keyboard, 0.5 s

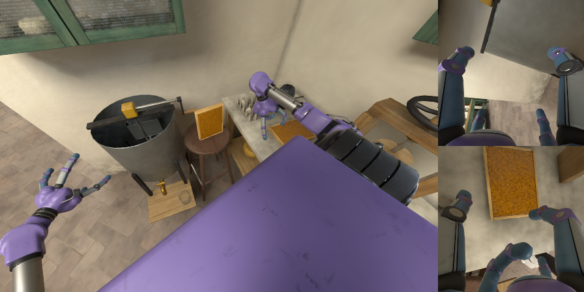R 308 615 631, 44 89 -12, -43 10 -90, 195, tips 0 -116 178, 64 0 179, 0 116 176, 25 0 114. L -640 618 298, -12 29 95, 94 34 2, 195, tips 0 110 179, 110 0 179, 0 -110 179, -110 0 179. Camera 721, 0 80 60, 100 0 0

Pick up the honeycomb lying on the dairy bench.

R> d68 r10 s2 k5 q17 l12
